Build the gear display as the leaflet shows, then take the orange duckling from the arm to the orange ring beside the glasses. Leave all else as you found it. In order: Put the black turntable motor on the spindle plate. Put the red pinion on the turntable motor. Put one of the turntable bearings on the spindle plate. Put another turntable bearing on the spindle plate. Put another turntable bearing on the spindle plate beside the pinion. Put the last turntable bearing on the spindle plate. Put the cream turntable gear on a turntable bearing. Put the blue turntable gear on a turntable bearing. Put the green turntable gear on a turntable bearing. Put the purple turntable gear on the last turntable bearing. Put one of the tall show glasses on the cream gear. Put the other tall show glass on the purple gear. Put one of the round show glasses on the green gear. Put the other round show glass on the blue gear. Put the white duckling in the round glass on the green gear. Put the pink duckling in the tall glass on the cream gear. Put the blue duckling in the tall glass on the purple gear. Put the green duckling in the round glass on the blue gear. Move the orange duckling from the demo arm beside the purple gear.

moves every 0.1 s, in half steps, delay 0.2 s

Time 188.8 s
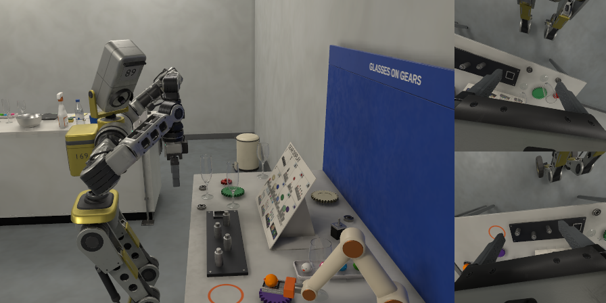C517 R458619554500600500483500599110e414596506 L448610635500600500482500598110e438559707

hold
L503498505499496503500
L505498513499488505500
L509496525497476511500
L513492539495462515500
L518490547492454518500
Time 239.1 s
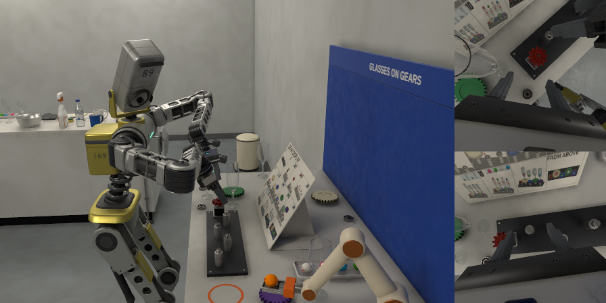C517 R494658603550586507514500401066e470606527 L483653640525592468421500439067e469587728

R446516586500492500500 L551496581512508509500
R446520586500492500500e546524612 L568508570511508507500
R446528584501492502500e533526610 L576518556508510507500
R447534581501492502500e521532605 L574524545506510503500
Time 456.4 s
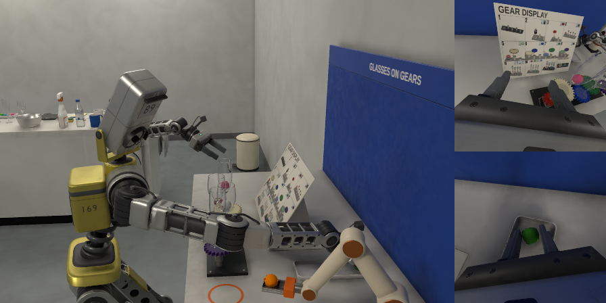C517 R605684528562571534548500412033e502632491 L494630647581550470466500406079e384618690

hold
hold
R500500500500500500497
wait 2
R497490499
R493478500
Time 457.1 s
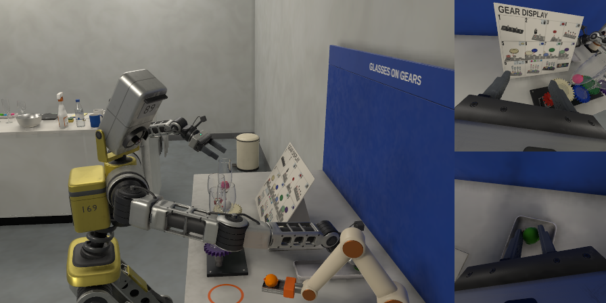C517 R605684528562571534548500412031e502632491 L494630647581550470466500406079e384618690

R480462505
R463452512500498500500e485456449
R445446520500496500500
R429446529500494500500
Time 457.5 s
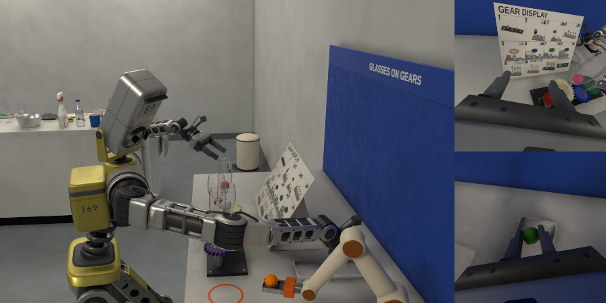C517 R601677529562571534548500412031e501626483 L494630647581550470466500406079e384618690

R422448533500494500500
R420448534501494502500
R420446537501494502500
R421446539500492500500
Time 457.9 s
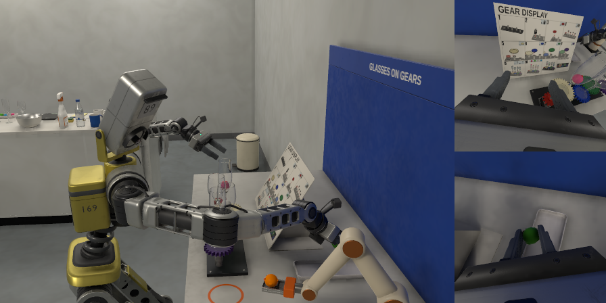C517 R584665536561570537552500414031e495617472 L494630647581550470466500406079e384618690

R421446539500492500500
R420446537500494500500
R420446537500494500500
R422446538501492502500e487474489
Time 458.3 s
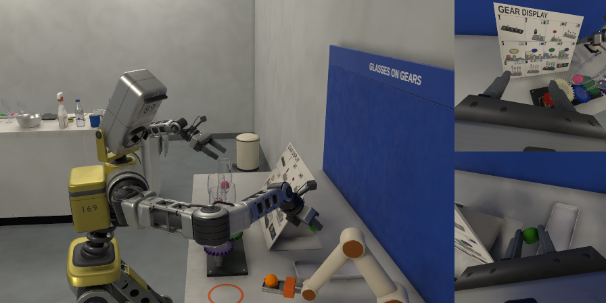C517 R566653544559570539556500417031e490613465 L494630647581550470466500406079e384618690

R422448538499492503500
R420448537498494501500
R420448537500494500500
R422446538500492500500
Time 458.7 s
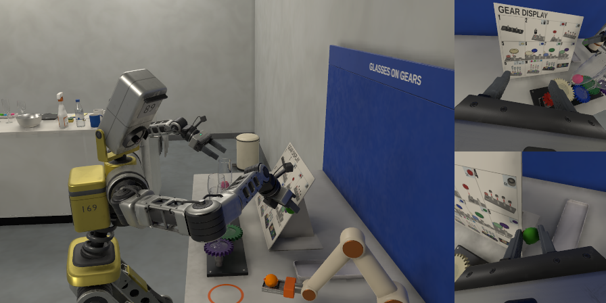C517 R549642552557570542560500420031e487608464 L494630647581550470466500406079e384618690

R421448539500492500500
R419450540500494500500 L501498502
R418450538500494500500e502462520
R420452537499492503500e501458522 L500500500
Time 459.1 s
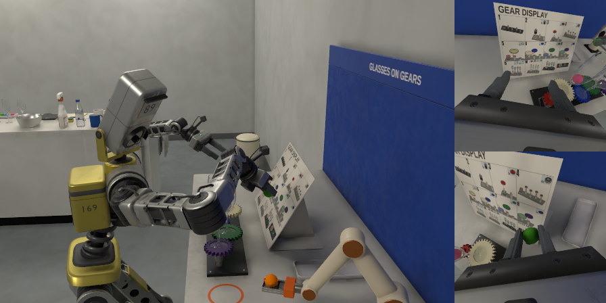C517 R531630560555570545564500423031e488602465 L494630648581550470466500406079e384618690

R417456536499492503500e502458524
R414460535500492500500
R409468531500494500500
R407478528500494500500
